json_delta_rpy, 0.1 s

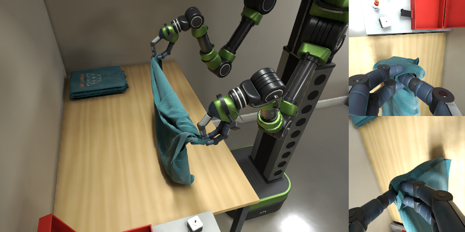R 630 -134 1187, 46 0 -89, -88 15 -45, 2, tips 0 -20 143, 12 -1 144, -12 -2 144. L 626 439 1186, 45 0 -89, 88 -14 45, 0, tips 0 -4 142, 12 -13 143, -12 -5 146. Base. Camera 869 921 1716, -22 -74 -64, -96 28 1

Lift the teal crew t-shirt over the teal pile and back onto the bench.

{"right": {"position": {"x": 7.1, "y": -0.1, "z": -9.3}, "rotation": {"roll": 0.1, "pitch": 0.6, "yaw": 0.2}, "grip": 0.00}, "left": {"position": {"x": 7.7, "y": -0.2, "z": -9.0}, "rotation": {"roll": -0.1, "pitch": 0.6, "yaw": 0.2}}}
